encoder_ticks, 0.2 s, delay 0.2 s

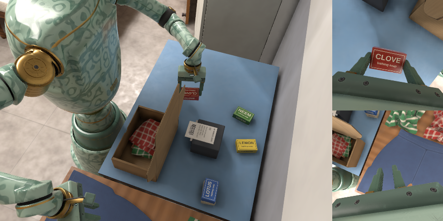R joints 62 113 -66 117 129 -65 -16, 343 -488 262, 35 23 -91, 57 -82 1, 24. L joints 41 32 -49 108 90 -114 17, 434 133 85, 6 -21 -98, -96 -27 0, 78. Torso joints 348. Base. Camera 598 -623 1063, -19 53 -83, 94 34 0
2758,3332,1294,3383,3514,1309,1864,24,2518,2414,1491,3278,3074,747,2247,78,348,0,0,2048

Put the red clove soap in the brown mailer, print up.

2758,3332,1294,3383,3514,1309,1864,24,2538,2453,1449,3431,3173,668,2349,75,348,0,0,2048
